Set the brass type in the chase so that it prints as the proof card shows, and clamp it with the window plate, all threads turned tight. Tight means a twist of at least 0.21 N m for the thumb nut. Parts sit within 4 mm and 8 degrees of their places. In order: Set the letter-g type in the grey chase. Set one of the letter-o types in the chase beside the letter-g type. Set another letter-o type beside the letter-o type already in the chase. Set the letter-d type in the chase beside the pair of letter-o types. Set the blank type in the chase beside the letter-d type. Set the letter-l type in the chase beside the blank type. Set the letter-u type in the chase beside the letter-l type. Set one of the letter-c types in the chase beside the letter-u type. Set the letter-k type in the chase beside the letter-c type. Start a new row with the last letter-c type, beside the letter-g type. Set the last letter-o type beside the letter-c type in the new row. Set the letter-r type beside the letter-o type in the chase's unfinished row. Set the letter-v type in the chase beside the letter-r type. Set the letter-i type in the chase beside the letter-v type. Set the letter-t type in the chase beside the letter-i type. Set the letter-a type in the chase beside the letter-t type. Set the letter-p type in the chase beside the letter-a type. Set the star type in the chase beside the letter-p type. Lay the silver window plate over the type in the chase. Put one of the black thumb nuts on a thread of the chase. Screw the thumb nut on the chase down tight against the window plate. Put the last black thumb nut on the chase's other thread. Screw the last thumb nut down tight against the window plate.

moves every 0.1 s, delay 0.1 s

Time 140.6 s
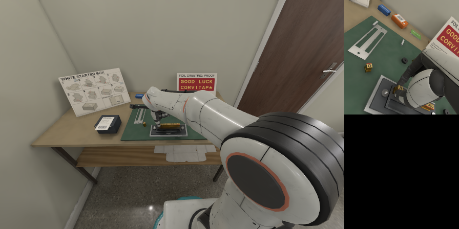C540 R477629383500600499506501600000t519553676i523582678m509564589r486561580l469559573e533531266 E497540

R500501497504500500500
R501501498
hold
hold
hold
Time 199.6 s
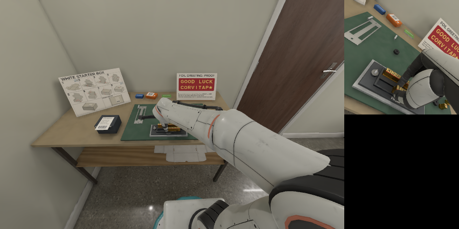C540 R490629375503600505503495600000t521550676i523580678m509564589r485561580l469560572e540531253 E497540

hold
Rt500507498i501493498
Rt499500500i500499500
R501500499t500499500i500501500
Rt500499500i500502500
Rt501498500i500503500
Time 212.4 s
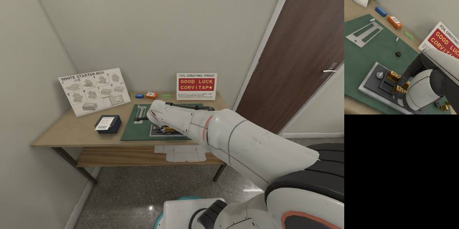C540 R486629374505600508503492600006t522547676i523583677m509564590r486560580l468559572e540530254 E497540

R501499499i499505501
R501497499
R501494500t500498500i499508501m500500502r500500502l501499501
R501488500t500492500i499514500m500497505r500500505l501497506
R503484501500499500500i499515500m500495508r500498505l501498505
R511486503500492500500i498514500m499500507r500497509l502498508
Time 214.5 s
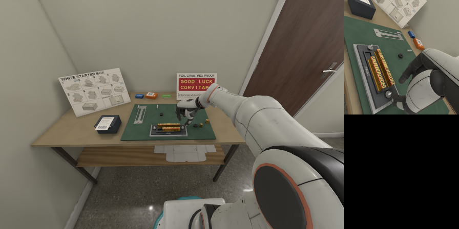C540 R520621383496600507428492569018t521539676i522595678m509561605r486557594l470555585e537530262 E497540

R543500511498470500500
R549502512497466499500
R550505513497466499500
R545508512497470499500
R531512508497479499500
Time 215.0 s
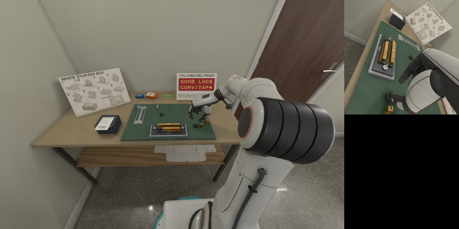C540 R544622389492600504402492517018t521539676i522595678m509561605r486557594l470555585e549538293 E497540

R516513503497488499500
R506508500
hold
R500500499499499499500
hold
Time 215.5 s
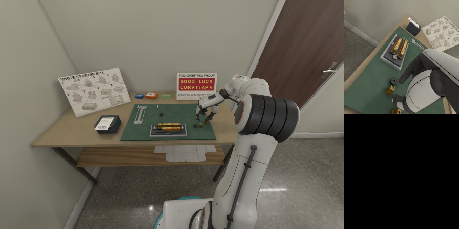C540 R550626390492600501400492502018t521539676i522595678m509561605r486557594l470555585e552542300 E497540

R500499499500500499500
hold
R500499499
hold
hold
R499499499
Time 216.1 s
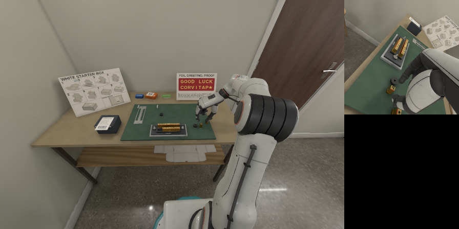C540 R550627390493600500400493501018t521539676i522595678m509561605r486557594l470555585e552542300 E497540

hold
hold
hold
R498503495
R496507493
R497510494500499500500
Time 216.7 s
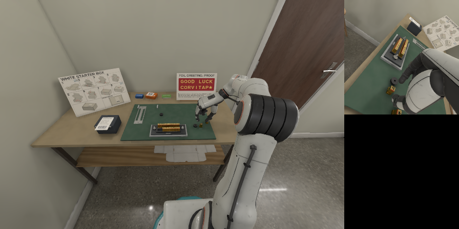C540 R549628389493600500400493501018t521539676i522595678m509561605r486557594l470555585e552541299 E497540

R499512496
R500512498
R500509499t500501500i499498500
R500504499t500507500i500492500
Rt500511500i501488500
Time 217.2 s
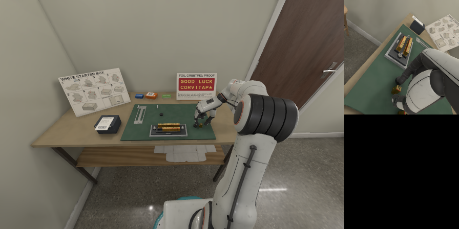C540 R549633388493600500400493501018t521539676i522595678m509561605r486557594l470555585e552542300 E497540

R500499499t500510500i501488500
Rt500508500i501494500
Rt500502500i500496500
Ri500496499
Rt500505498i501491497m500500497r500500497l500501498
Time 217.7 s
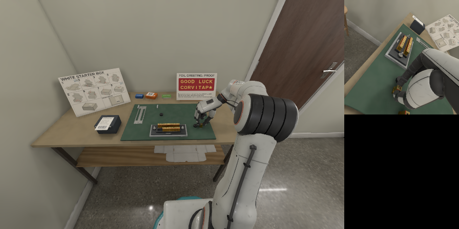C540 R549634388493600500400493501001t521550677i523583679m509562605r486557594l470555585e552542300 E497540

Rt501512496i502486495m500499495r500500496l501500496
Rt501514495i502486495r500500496l501501496
Rt501515495m500500495r500500496l501501496
R500498499m500500495r500500496l501501496
R500495499i502486495r500500496
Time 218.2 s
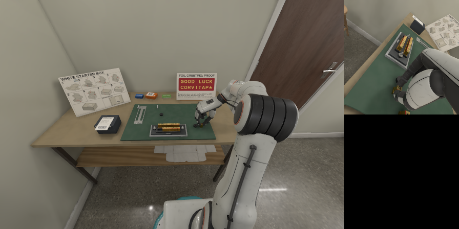C540 R549634388493600500400493501000t521550676i523580678m509561599r486557589l470557579e552542300 E497540

R500485499m500500496r500501496l500501497
R499476499500501500500t502514496m500500496r500501496l500501497
R495472498500503500500
R488473496500507501500m500500496r499501496l500501497
R475479493500516501500
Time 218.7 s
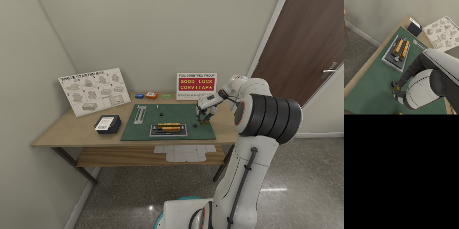C540 R547624388493600500400493504000t521550676i523580678m509561593r486558583l470558575e550539295 E497540

R463486490500525502500m500501497r499502498
R454492488501530502500
R451497487502532502500m500502498r500502499l500501499
R450499487503533503500
R452499487504532503500
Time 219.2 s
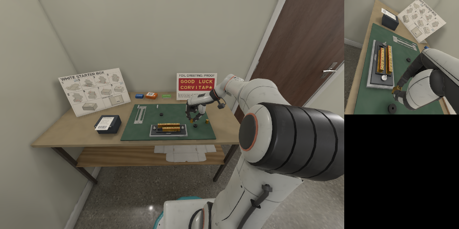C540 R525619383492600503415491552000t521550676i523580678m510563589r486560580l469559572e538531267 E497540

R460499489503527502500
R468499491503521501500
R472499492503519501500
R474499493503518501500
R477499494503515501500
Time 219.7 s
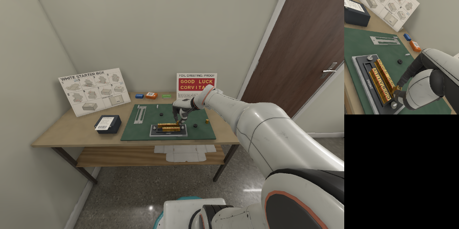C540 R506619379493599510447488584000t521550676i523580678m510564589r486560580l469560572e538531246 E497540

R480499495502512501500
R482500495501511501500
R483499496501511500500
R484500496501510500500
R485499496501510501500
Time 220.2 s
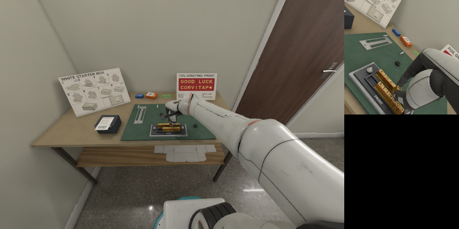C540 R495619377495599514468485594000t521550676i523580678m510564589r486560580l469560572e542532242 E497540

R485499496501510501500
R484500497501510500500
R483501497501511500500
R481500496501513500500
R480501496501513500500
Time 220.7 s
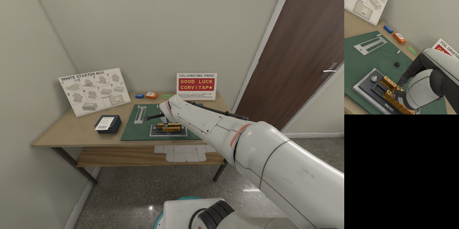C540 R486619375497599516487484598000t521550676i523580678m510564589r486560580l469560572e545532245 E497540

R482505497502512500500
R486509497501509500500
R493513498500505500500
R499513500500501501500
hold
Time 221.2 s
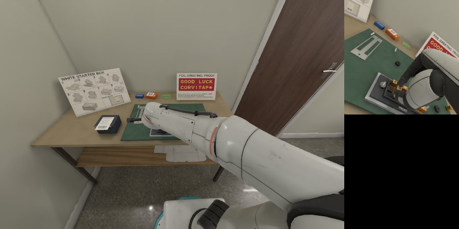C540 R479624373501598518504482598000t521550676i523580678m510564589r486560580l469560572e543531251 E497540

R501501500
hold
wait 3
R502499500
hold
hold
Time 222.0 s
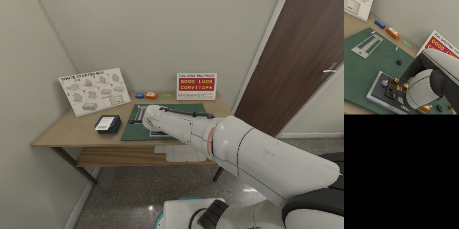C540 R479625374500598518503482598000t521550676i523580678m510564589r486560580l469560572e543531251 E497540

hold
R503502500500500499500
R506504500
R505504500
R503502500
R501502500
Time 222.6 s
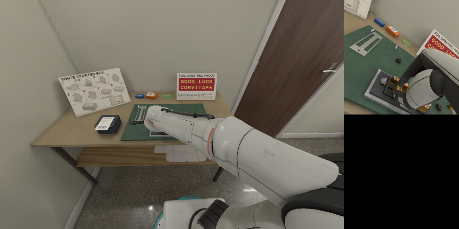C540 R481626374500598518503482598000t521550676i523580678m510564589r486560580l469560572e542531251 E497540

hold
R501501498
R501500497
R501501497
R500501499499500500500
